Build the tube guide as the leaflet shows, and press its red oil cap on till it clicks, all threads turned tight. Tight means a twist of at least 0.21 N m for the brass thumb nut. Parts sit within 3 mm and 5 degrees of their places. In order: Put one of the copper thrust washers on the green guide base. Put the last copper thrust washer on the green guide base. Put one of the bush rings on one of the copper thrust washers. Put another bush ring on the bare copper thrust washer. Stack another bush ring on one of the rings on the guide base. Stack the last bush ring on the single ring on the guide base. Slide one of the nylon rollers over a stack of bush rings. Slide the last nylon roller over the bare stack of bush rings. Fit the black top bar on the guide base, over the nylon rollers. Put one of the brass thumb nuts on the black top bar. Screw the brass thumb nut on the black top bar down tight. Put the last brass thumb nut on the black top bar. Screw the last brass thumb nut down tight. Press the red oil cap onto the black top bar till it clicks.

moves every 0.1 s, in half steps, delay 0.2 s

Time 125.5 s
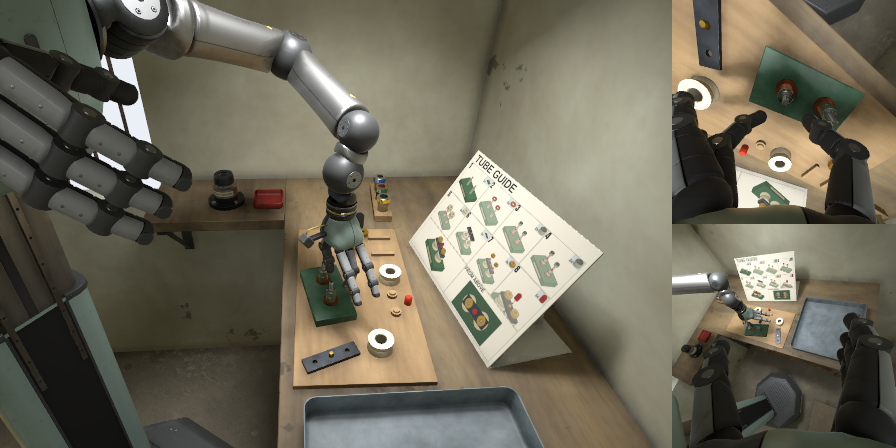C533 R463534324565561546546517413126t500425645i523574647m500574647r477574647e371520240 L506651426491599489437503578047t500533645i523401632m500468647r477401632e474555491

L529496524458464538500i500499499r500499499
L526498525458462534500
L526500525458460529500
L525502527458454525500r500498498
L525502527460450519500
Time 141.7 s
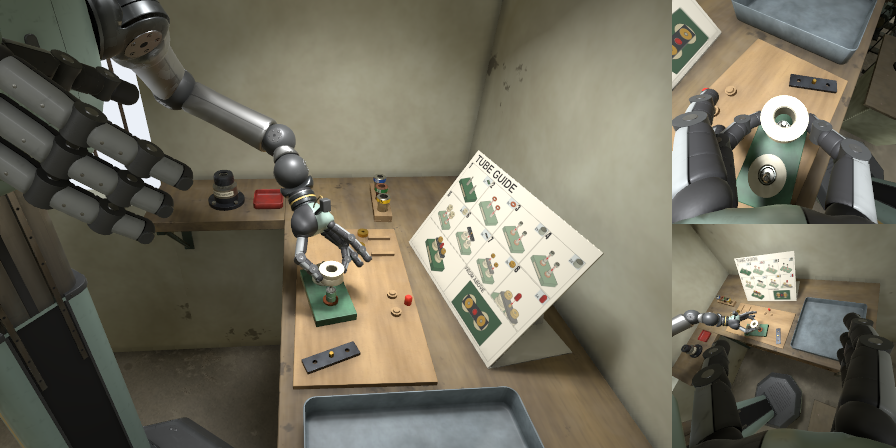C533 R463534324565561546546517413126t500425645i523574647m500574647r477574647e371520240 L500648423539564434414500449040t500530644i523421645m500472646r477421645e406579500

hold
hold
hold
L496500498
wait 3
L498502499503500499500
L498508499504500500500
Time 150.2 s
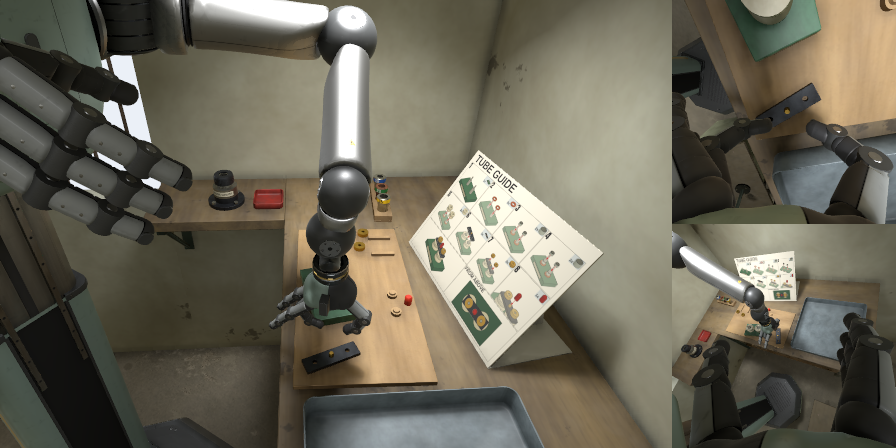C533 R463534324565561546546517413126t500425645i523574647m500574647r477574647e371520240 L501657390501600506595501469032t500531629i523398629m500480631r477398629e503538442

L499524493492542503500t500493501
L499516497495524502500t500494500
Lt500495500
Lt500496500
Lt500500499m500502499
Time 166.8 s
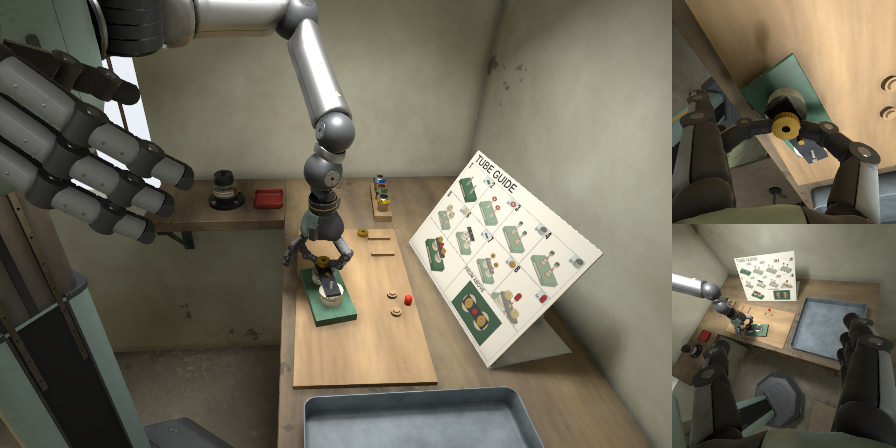C533 R463534324565561546546517413126t500425645i523574647m500574647r477574647e371520240 L495657439500600500593500463024t500524629i523413641m500482630r477422645e477537493

L498496499t500501500m500499500r500499500
Lr500499500
L498496499t500501500m500499500
L497494501t500501500i500501501m500499500
L497488501t500503500i500500501m500497500
L498484499t500506500i500495497m500493500r500492496
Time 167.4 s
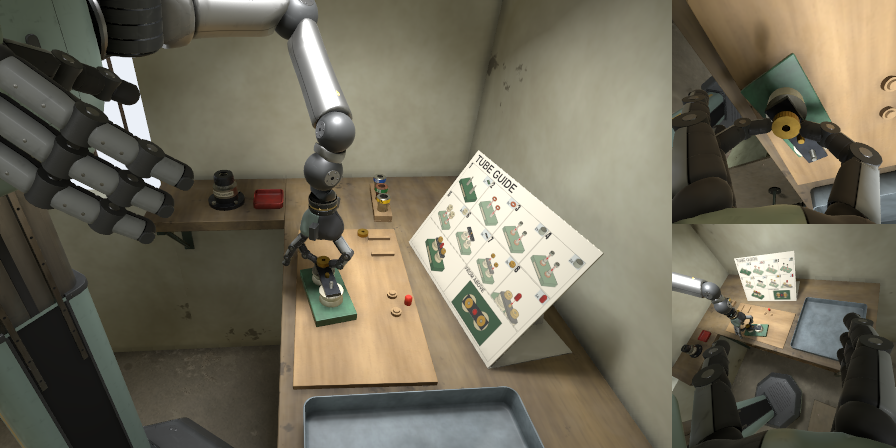C533 R463534324565561546546517413126t500425645i523574647m500574647r477574647e371520240 L495656439500600500593500463028t500525629i523412641m500480631r477421645e476537493

L498478499i500492494m500494500r500486492
L500476500t500502500i500491493r500484490
L500484500t500499500i500494495r500487491
Li500489491r500489492
L497498501i500489491r500492494
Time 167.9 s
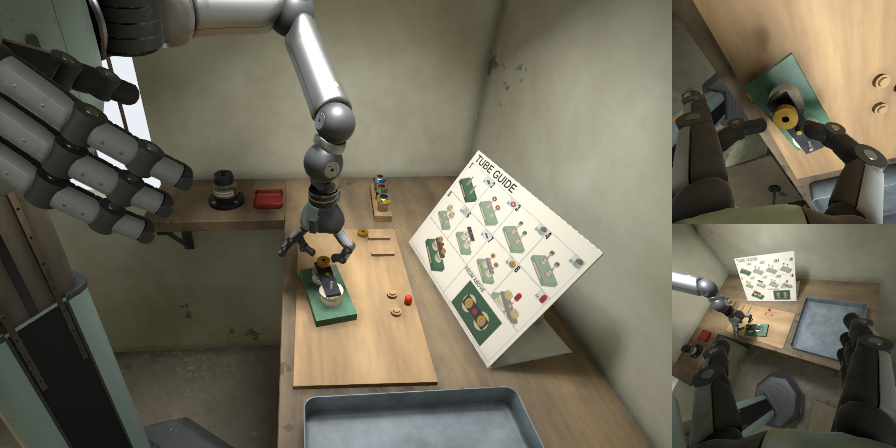C533 R463534324565561546546517413126t500425645i523574647m500574647r477574647e371520240 L495651439500600500593500463038t500530629i523408638m500474631r477406636e475536495

Lr500494496
hold
hold
hold
Li500498498r500499499
hold
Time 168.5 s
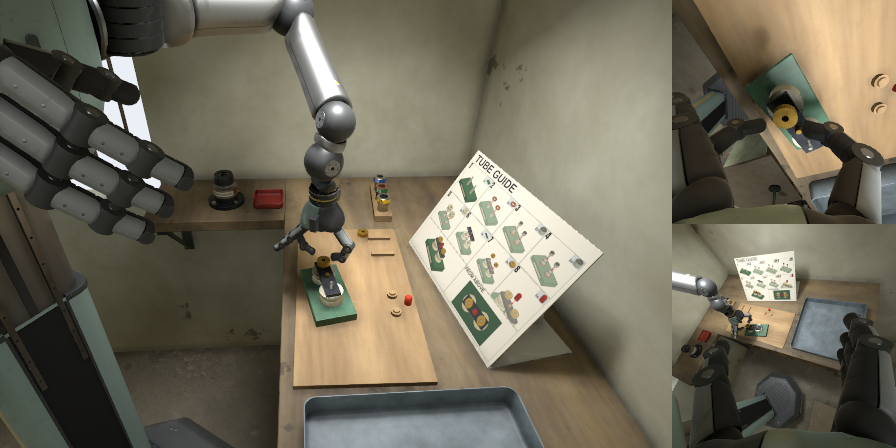C533 R463534324565561546546517413126t500425645i523574647m500574647r477574647e371520240 L495651439500600500593500463037t500528629i523399631m500474631r477399631e475536495

Lr500498498
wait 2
L497500501500454500500t500496500i500498498m500504500
L498500499499410502500t500493500m500507500r500498498
L498500499499394502500t500490500m500510500
L498498499500394500500t500490500m500511500e507496494
L498498499500392500500t500491500m500505500r500498498
L499498497500392500500t500493500m500505500
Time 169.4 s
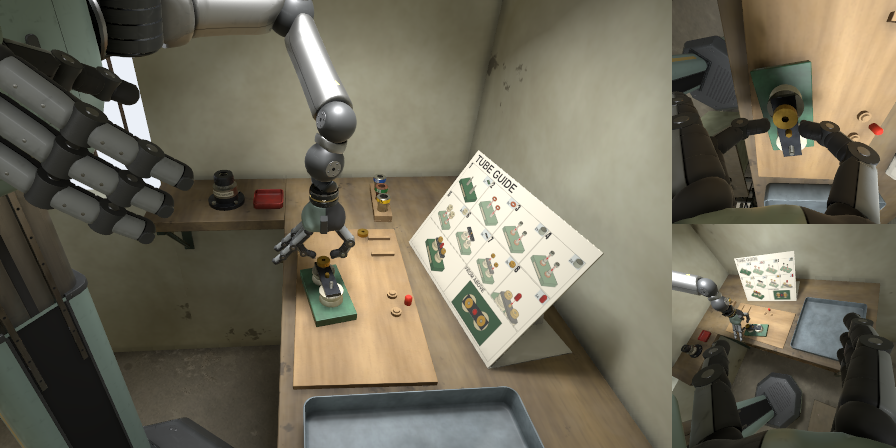C533 R463534324565561546546517413126t500425645i523574647m500574647r477574647e371520240 L495652439499600500597501525023t500522629i523400631m500481631r477399631e475536495

L496500500502392501500t500503499i500498498m500504498r500498498
L498498499500392500500t500497496i500501500m500515493r500500499
L498498499500392500500t500501500i500498498m500502500r500497498
L500498500499392502500t500496501i500497497
L498498499499394502500t500499500m500499501
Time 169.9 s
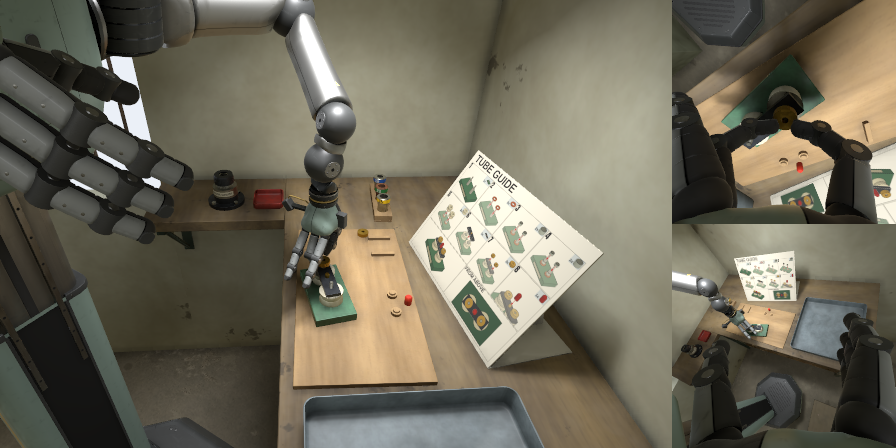C533 R463534324565561546546517413126t500425645i523574647m500574647r477574647e371520240 L495652439500600500530500595006t500516628i523402633m500492628r477401633e475536495

L497498501500392500500t500492496i500499499m500510494r500501501
L497498501500392500500t500498500i500496496m500499501r500499499e504498495
L500498500500392500500
L500498500500392500500i500496496m500493504
L497500501500392500500r500497497
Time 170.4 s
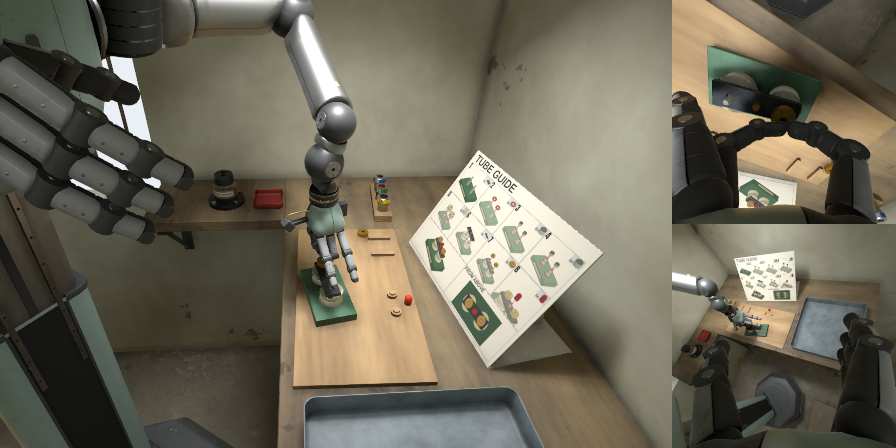C533 R463534324565561546546517413126t500425645i523574647m500574647r477574647e371520240 L496652439500600500436500577000t500512627i523402634m500494628r477398630e475536495

L497498501500394500500
L497498501499400502500
L497498501500438500500
L498498499500478500500
Li500496497
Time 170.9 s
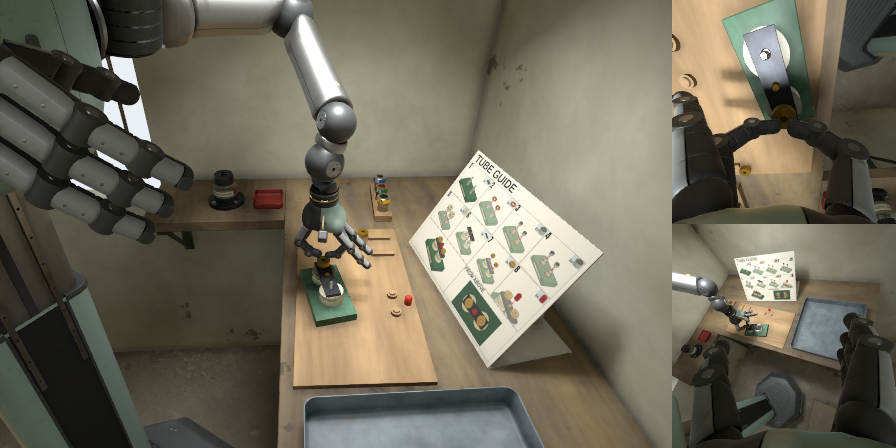C533 R463534324565561546546517413126t500425645i523574647m500574647r477574647e371520240 L496652439500600500400500492006t500513629i523403634m500489630r477399631e474537495

hold
L498500499
L498510499i500496496
L500518500501508498500
L500512500501546498500i500496497
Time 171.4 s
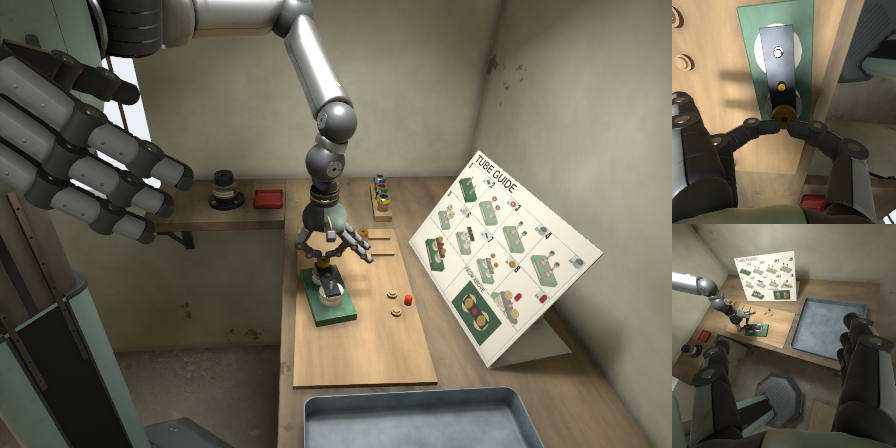C533 R463534324565561546546517413126t500425645i523574647m500574647r477574647e371520240 L496652439500600500401500489006t500513629i523400632m500489630r477399631e475537495

L498506499500588500500e510496493
L498506499500610500500
L498506499500616500500i500499499
L498506499501614498500t500500502m500499502
L500506500499612497500
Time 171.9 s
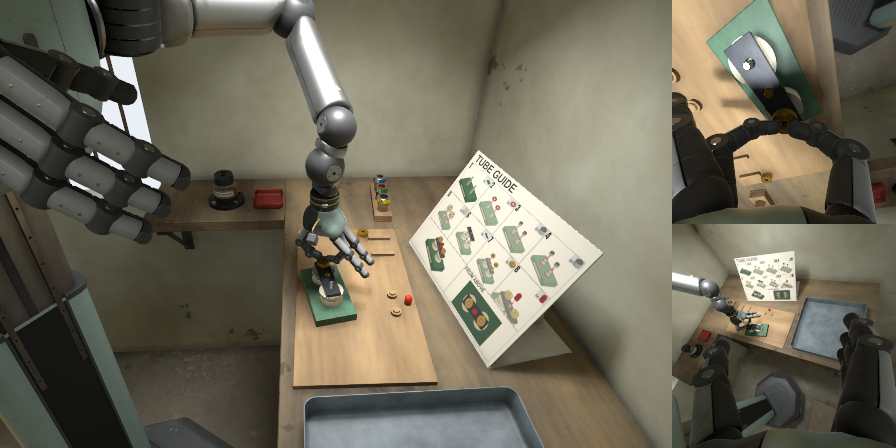C533 R463534324565561546546517413126t500425645i523574647m500574647r477574647e371520240 L496654439500600500414500552005t500513628i523397629m500489629r477399631e476537494

L500506500498614499500
L500506500500616500500m500498502
L500506500500616500500e510496493
L500506500500616500500t500501503
L500506500500616500500m500498503
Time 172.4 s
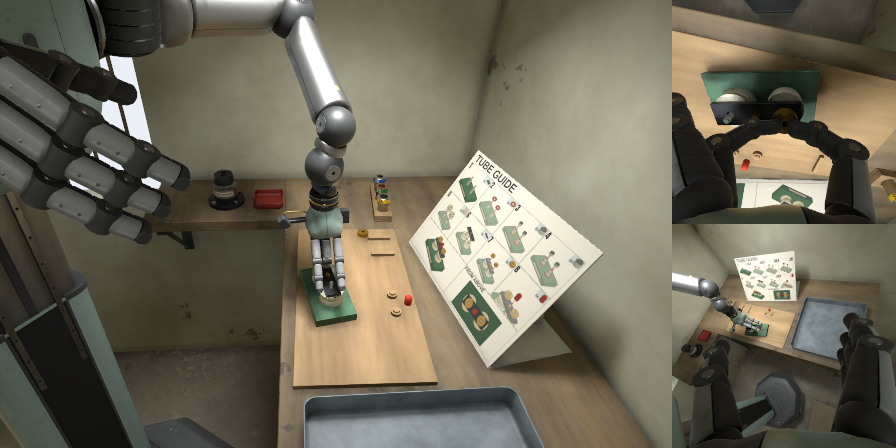C533 R463534324565561546546517413126t500425645i523574647m500574647r477574647e371520240 L496654439500600500502500600005t500513628i523398629m500489630r477399631e476536494

L497506501500614500500
L497506501498612499500
L497506501498616499500t500502503m500497503
L498508499501616498500e510498492
L498508499501616498500e510496492
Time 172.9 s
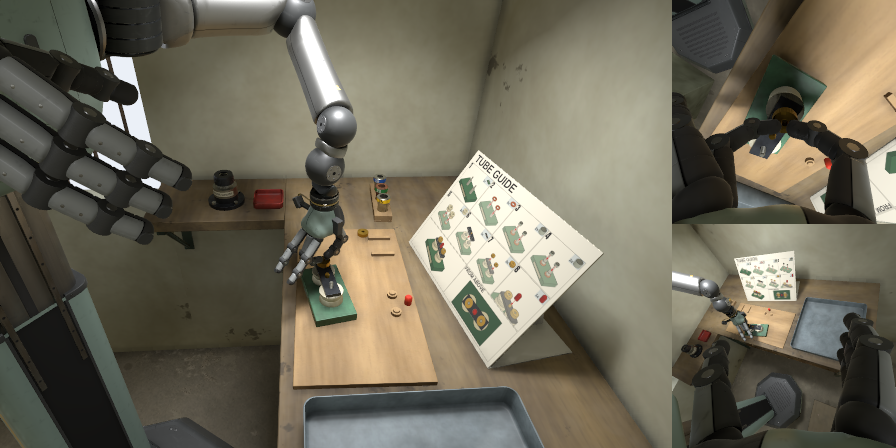C533 R463534324565561546546517413126t500425645i523574647m500574647r477574647e371520240 L496654439500600500588501547005t500512628i523398629m500489630r477399631e476536494

L500508500500614500500t500503503e507500494
L499508502500614500500e506498496
L499508502500614500500t500504503e504504495
L499508502500614500500m500497503
L499508502501614498500
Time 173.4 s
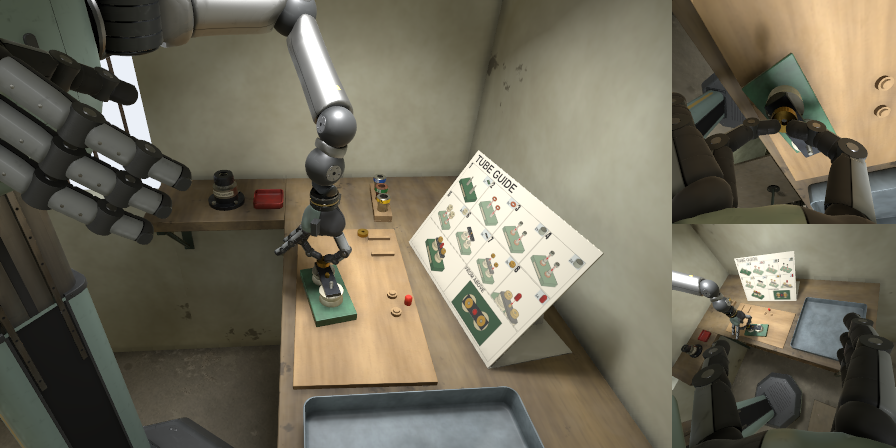C533 R463534324565561546546517413126t500425645i523574647m500574647r477574647e371520240 L496654439500600500584500445005t500511629i523398629m500489630r477399631e476536493

L499508502501614498500t500505503
L499508502500614500500
L502508501500608500500
L500508500500566500500t500505504
L500508500500524500500
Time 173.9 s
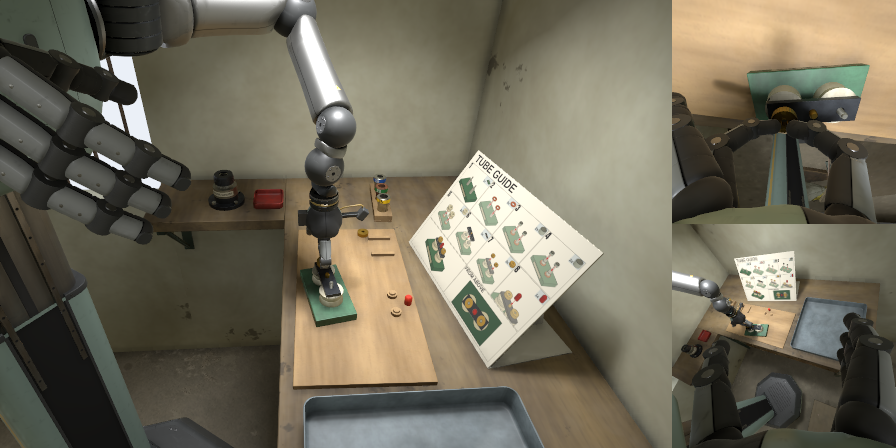C533 R463534324565561546546517413126t500425645i523574647m500574647r477574647e371520240 L496654439500600501494501400005t500512628i523398629m500489630r477399631e476536493

Lt500506504
Lm500496504
L500506500
L500496500
L500486500500494500500t500506504
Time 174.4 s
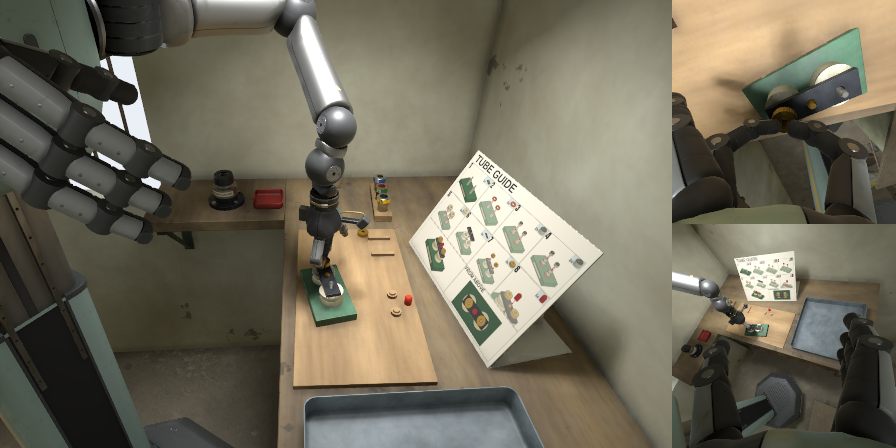C533 R463534324565561546546517413126t500425645i523574647m500574647r477574647e371520240 L496654439500600501474501403005t500512629i523398629m500489630r477399631e476536493

L498488499500456500500
L496494500500414500500t500499499m500501499
L496498500500394500500t500496497m500503497
L496498500500390500500e503498497
L498498499500390500500
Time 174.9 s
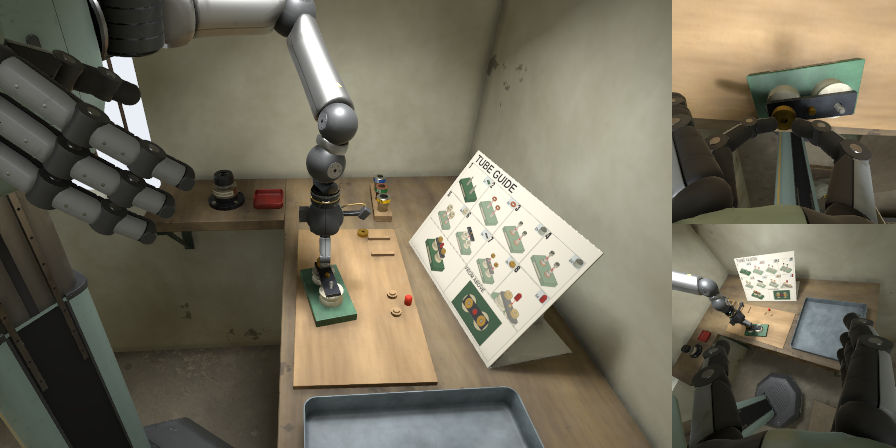C533 R463534324565561546546517413126t500425645i523574647m500574647r477574647e371520240 L496652439499600500527500404012t500516631i523398629m500487633r477399631e475536494

L498498499500390500500
L498498499500388500500
L498498499500390500500
L496498500500390500500
L496498500500392500500
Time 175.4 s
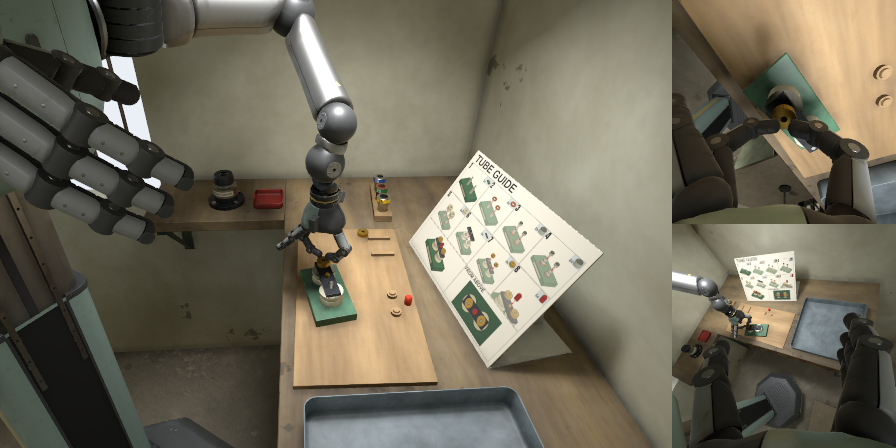C533 R463534324565561546546517413126t500425645i523574647m500574647r477574647e371520240 L496652439500600500597500474007t500513629i523398629m500488631r477399631e475536495

L498500499499392502500e507498494
L499500497499390502500
L501498498500390500500
L497498501502390501500
L497498501500390500500
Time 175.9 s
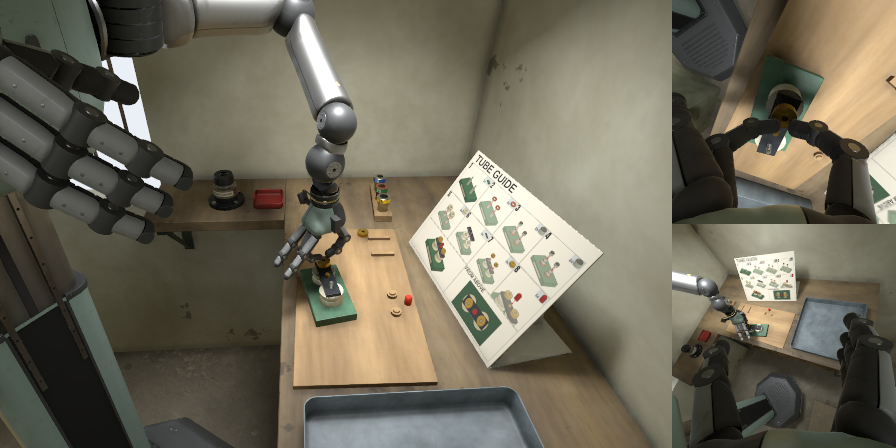C533 R463534324565561546546517413126t500425645i523574647m500574647r477574647e371520240 L496652438500600500572500570007t500513629i523398629m500488631r477399631e475536495

L498498499500390500500
L498498499499392502500
L498498499499392502500
L498498499500390500500e506494496
L500500500500390500500
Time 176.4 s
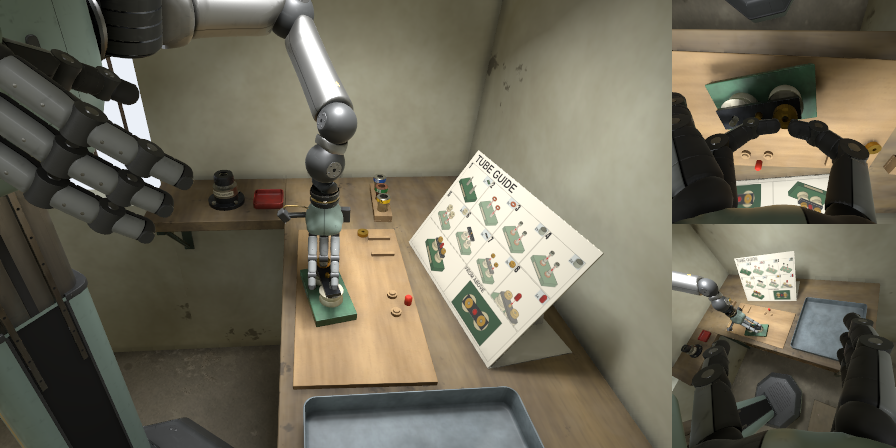C533 R463534324565561546546517413126t500425645i523574647m500574647r477574647e371520240 L496652438500600500477500597007t500513629i523398629m500488631r477399631e474537495

L500498500500392500500
L497498503500390500500
L497498501500390500500
L497500501500396500500
L498498499500436500500
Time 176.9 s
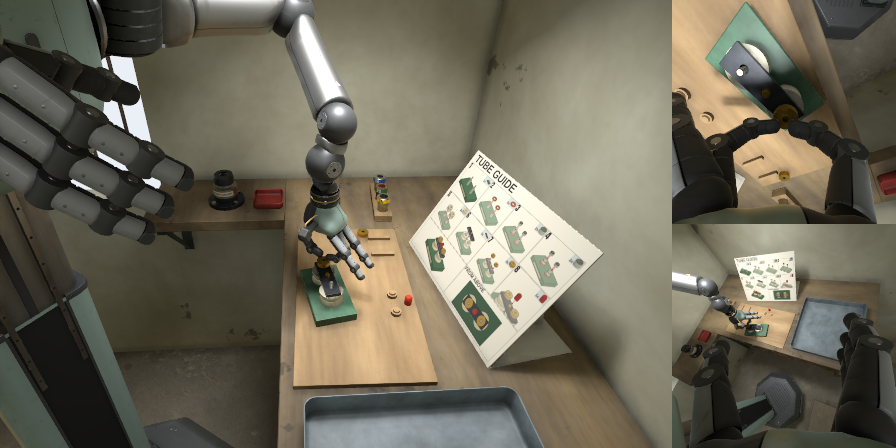C533 R463534324565561546546517413126t500425645i523574647m500574647r477574647e371520240 L496652439500600500405500530007t500513629i523398629m500488631r477399631e475537495

L498498499500476500500
hold
hold
L496510500
L496520500499508502500
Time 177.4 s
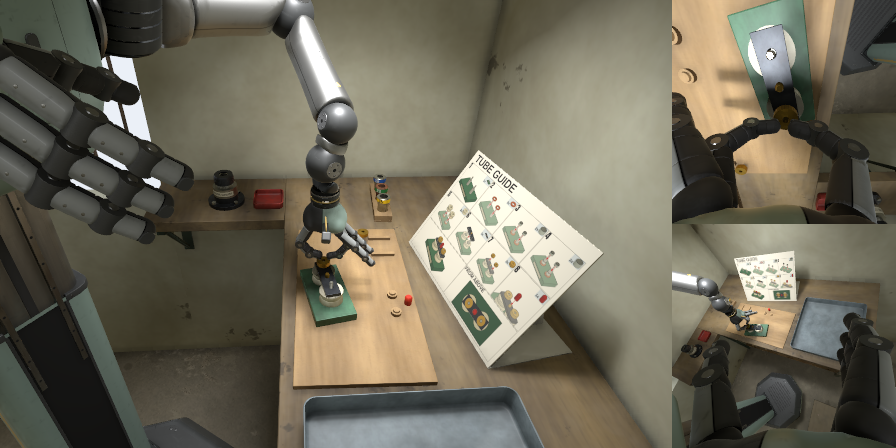C533 R463534324565561546546517413126t500425645i523574647m500574647r477574647e371520240 L496652439500600500400500502007t500513629i523398629m500488631r477399631e475537495

L498514499499548502500
L498508499500590500500t500501500m500501500r500499499
L498508499499608497500t500498499i500502502m500504498
L498508499498612499500t500496498i500506505m500509496r500503502e507498494
L498506499500612500500t500494497m500511494r500506505e510496492
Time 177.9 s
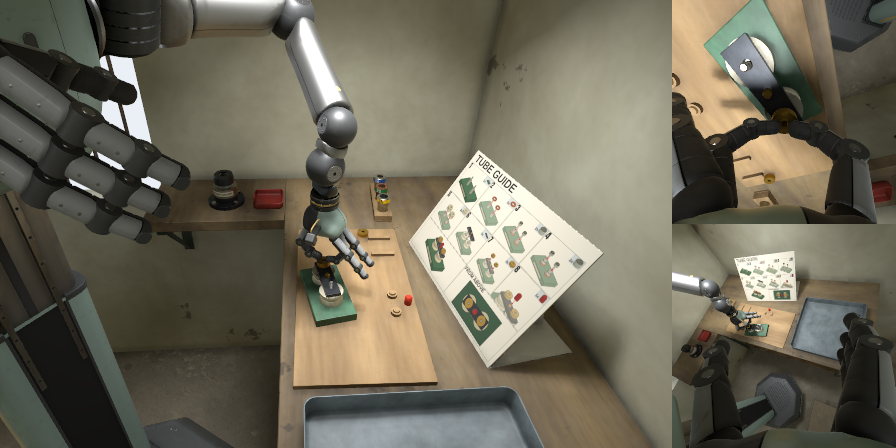C533 R463534324565561546546517413126t500425645i523574647m500574647r477574647e371520240 L496654439500600500416500554006t500513627i523398630m500490629r477399631e475538494

L500504500501614498500i500506505m500508496r500507506
L499502502501614498500t500503504i500495496m500493504r500497498
L499502502501614498500
L499502502500614500500t500504505
L499502502500612500500t500504505i500498498m500494504r500494495
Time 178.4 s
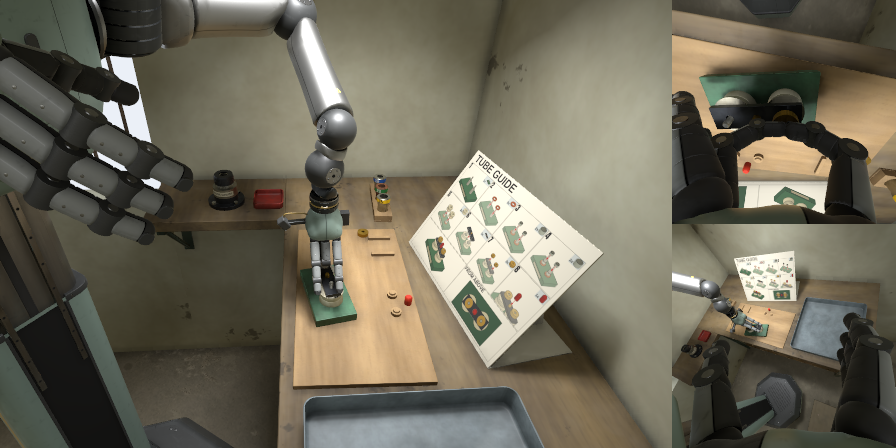C533 R463534324565561546546517413126t500425645i523574647m500574647r477574647e371520240 L496655438500600501505499600000t500510626i523399631m500493627r477403634e476537493

L499504502498612499500t500505505m500495504
L499504502498614499500t500505505i500499499m500495504e503496497
L499506502500614500500t500506505i500498498m500494504
L500506500501614498500t500506505m500494504r500499499
L499506502501614498500t500506506m500494505
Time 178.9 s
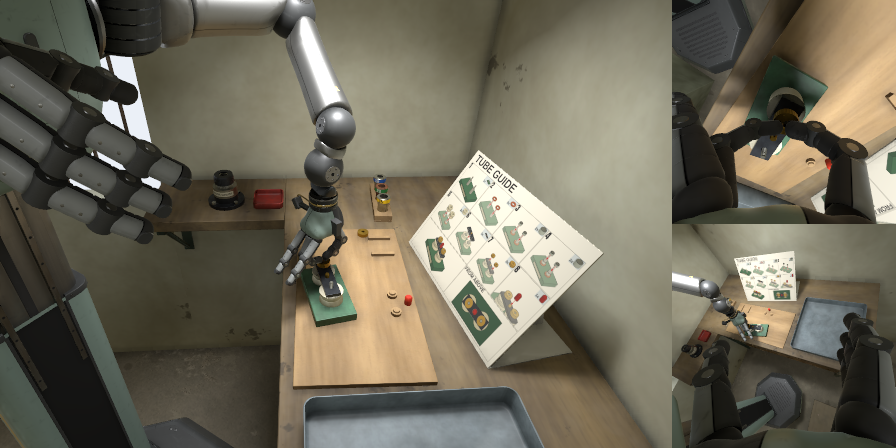C533 R463534324565561546546517413126t500425645i523574647m500574647r477574647e371520240 L495654439500600500589500546002t500511627i523399631m500491629r477398630e476536493

L499506502500614500500t500507506m500493505
L500506500500614500500
L500508500500614500500t500508506m500493505e510496493
L499508502500614500500
L499508502500612500500m500493505
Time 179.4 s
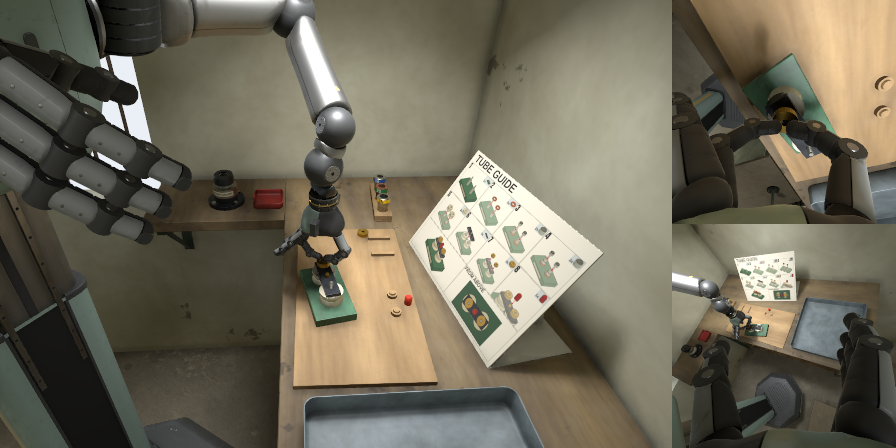C533 R463534324565561546546517413126t500425645i523574647m500574647r477574647e371520240 L496654439500600500584500445004t500511628i523399631m500490630r477399630e476536494

L499508502500614500500t500508505
L499508502500614500500
L499510502501614498500
L500508500501606498500t500508505m500493505
L500498500500568500500t500509505
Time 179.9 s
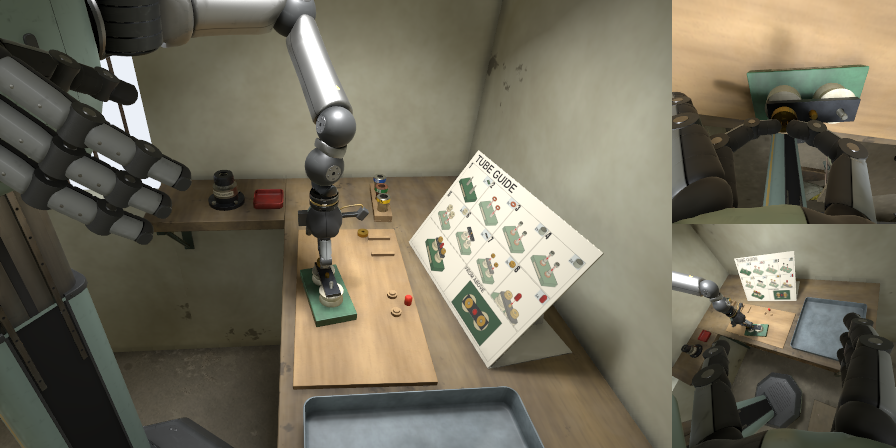C533 R463534324565561546546517413126t500425645i523574647m500574647r477574647e371520240 L496654439500600500495500400005t500512629i523399631m500489630r477399630e476536494

L500488500500518500500
L499490502500458500500m500494503
L497494501500412500500t500499500m500500499
L496496500500392500500t500495497m500504497
L496496500500390500500t500493496m500506496
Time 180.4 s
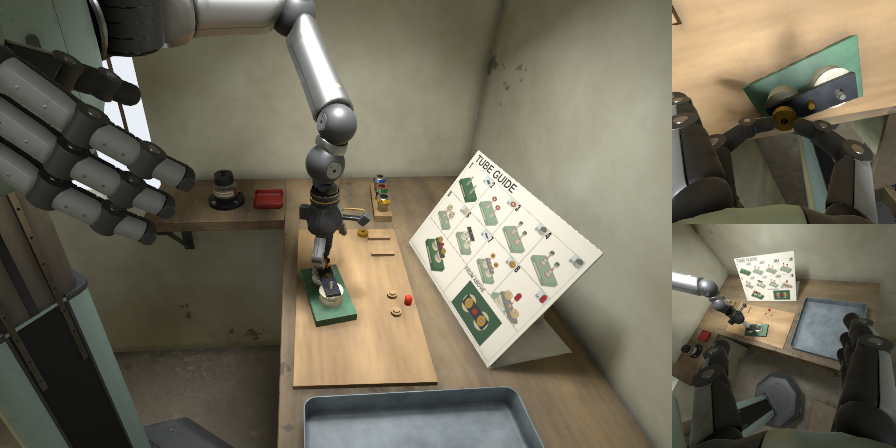C533 R464534324565561546546517413126t500425645i523574647m500574647r477574647e371520240 L496653439500600500498500400019t500520633i523399631m500483635r477399630e475536495

L496498500500390500500
L496500498500388500500
L498500499500388500500
L498498499499388502500e506496496
L498498499499388502500
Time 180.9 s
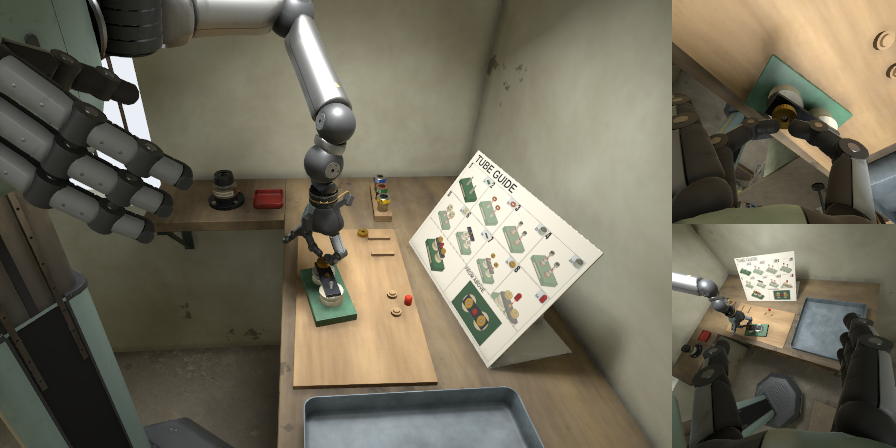C533 R463534324565561546546517413126t500425645i523574647m500574647r477574647e371520240 L496652439500600500585500448007t500513629i523399631m500488631r477399630e475537495

L498498499500390500500
L496498500502388501500
L496498498500390500500
L499498497500388500500
L498500499500388500500
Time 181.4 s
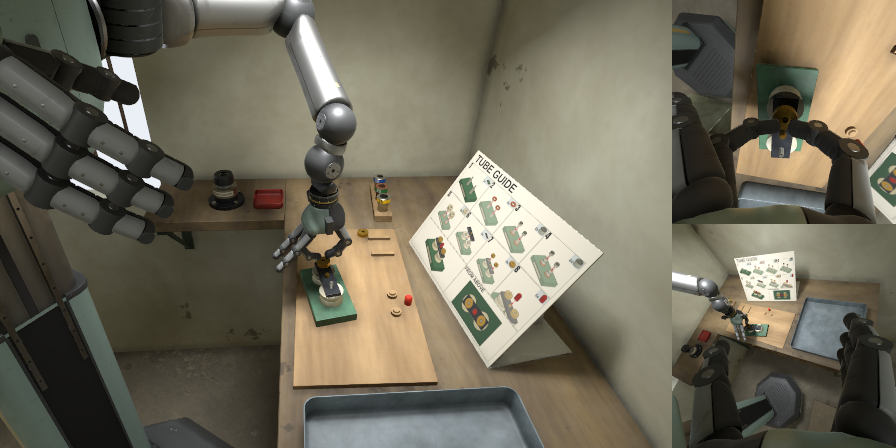C533 R463534324565561546546517413126t500425645i523574647m500574647r477574647e371520240 L496652439500600500588500548007t500513629i523399631m500489631r477399630e475536495

L500500500500388500500
L500498500499388502500
L498498499499390502500e505494498
L497498501500390500500
L498498499500388500500
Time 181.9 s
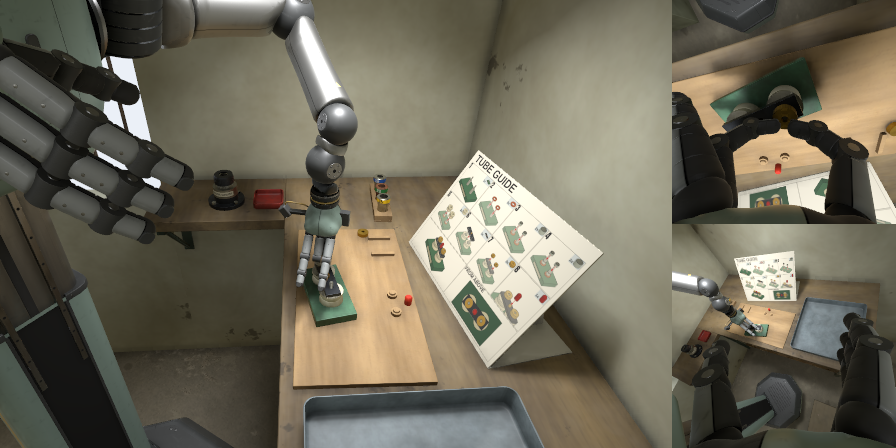C533 R463534324565561546546517413126t500425645i523574647m500574647r477574647e371520240 L496652439499600500503500600007t500513629i523399631m500489631r477399630e475537495

L497498501500386500500
L497498501500388500500
L498498499500390500500
L498498499499388502500
L499498502499396502500
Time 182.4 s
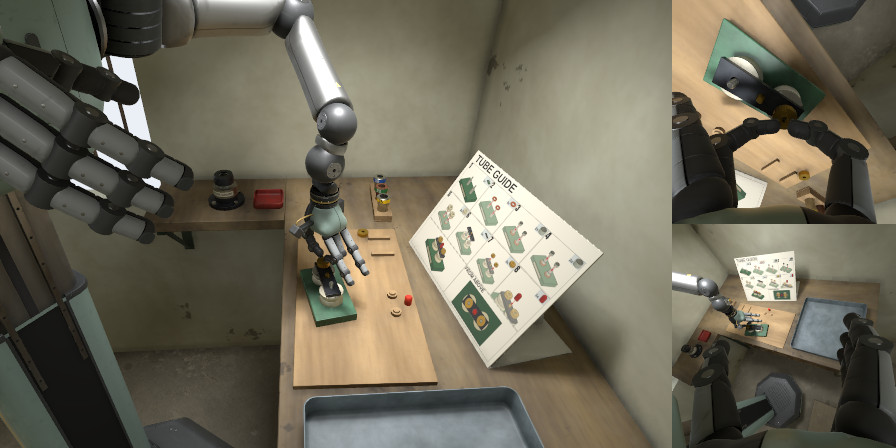C533 R463534324565561546546517413126t500425645i523574647m500574647r477574647e371520240 L496652439500600500415500552007t500513629i523399631m500489631r477399630e474537495

L497500501500436500500
hold
L498498499
L498498499500500500500
hold
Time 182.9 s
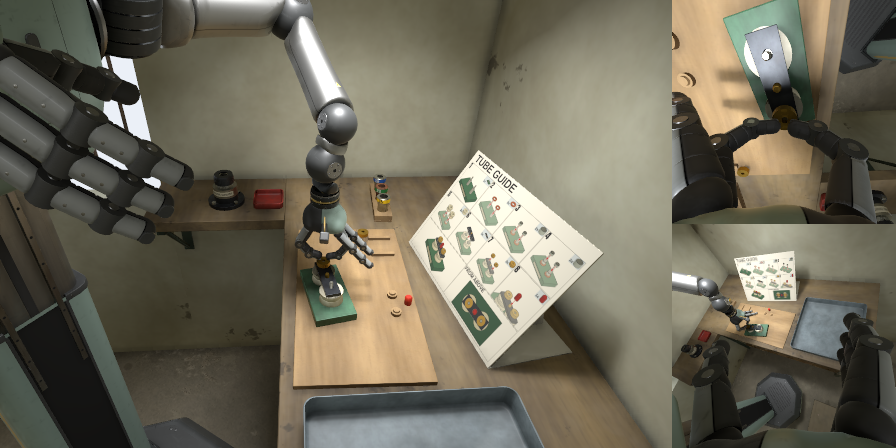C533 R463534324565561546546517413126t500425645i523574647m500574647r477574647e371520240 L496652439500600500400500505007t500513629i523399631m500489631r477399630e474537495

hold
L497510501
L496520500501508498500
L496516500501546498500e511502490
L497510501500586500500e510498492
L499508502500604500500
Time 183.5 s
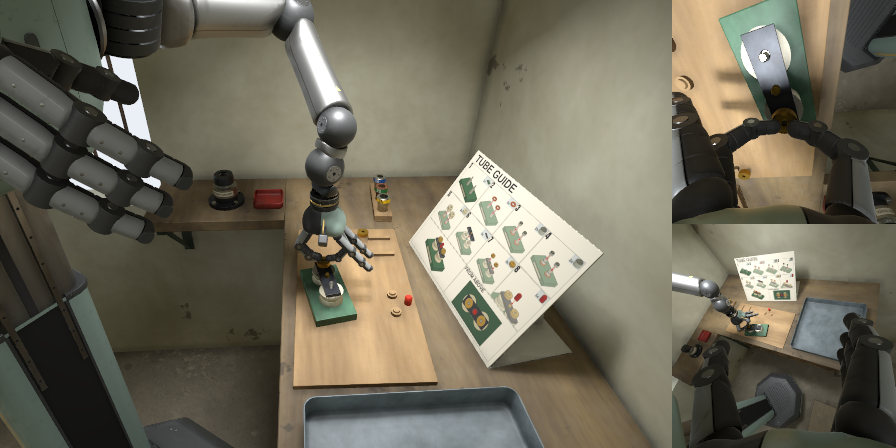C533 R463534324565561546546517413126t500425645i523574647m500574647r477574647e371520240 L496654439500600500402500519006t500512628i523399631m500489629r477399630e475538494

L499508502500608500500m500500502
L499508502500610500500t500501502
L499508502501610498500
L499508502501610498500t500501503
L499508502500610500500m500499503
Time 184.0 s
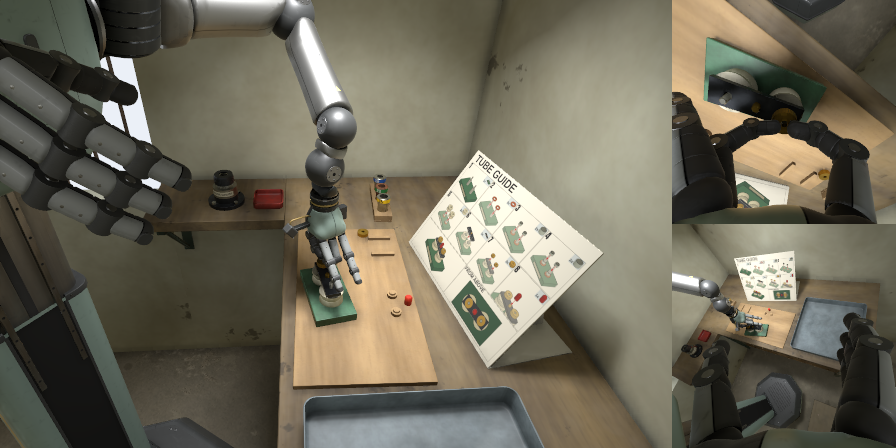C533 R463534324565561546546517413126t500425645i523574647m500574647r477574647e371520240 L496654439500600500462500593006t500513628i523399631m500489629r477399630e475537494

L499510502500608500500e508500493
L500510500500610500500t500501503e510496493
L500510500500610500500
L500510500500610500500
L500510500500612500500t500501503
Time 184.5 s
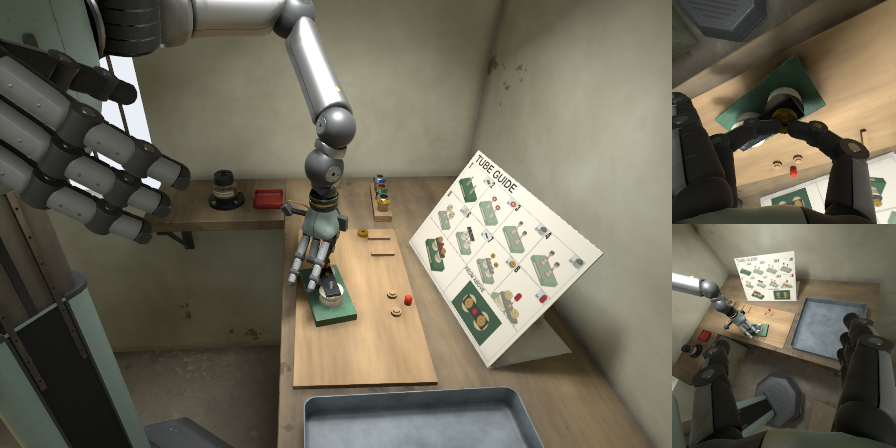C533 R463534324565561546546517413126t500425645i523574647m500574647r477574647e371520240 L496654439500600500559500581006t500513628i523399631m500489630r477399630e476537494

L500510500500610500500m500498503
L500510500500608500500
L500510500500610500500
L498510499500610500500t500502504e510498492
L498510499500610500500m500499504
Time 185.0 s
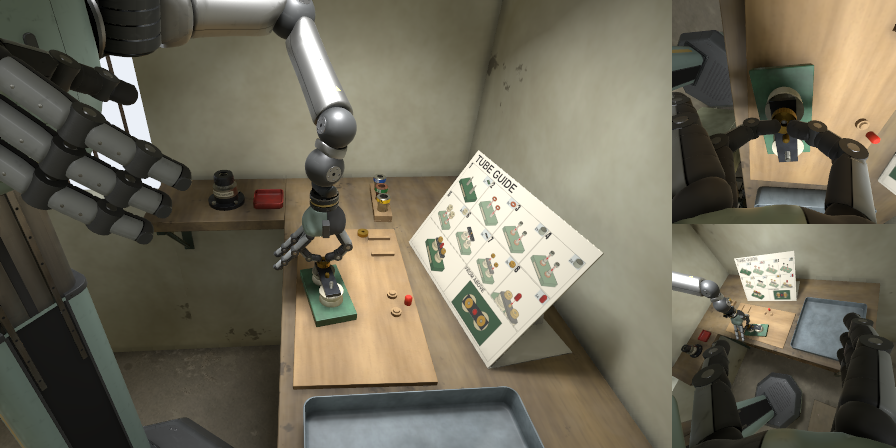C533 R463534324565561546546517413126t500425645i523574647m500574647r477574647e371520240 L496654439500600500600500492005t500512628i523399631m500489630r477399630e476537494

L498510499500610500500
L498510499500610500500t500503504
L498512499500610500500t500504503m500499503
L497512501500610500500t500504503
L497512501500608500500e507500494
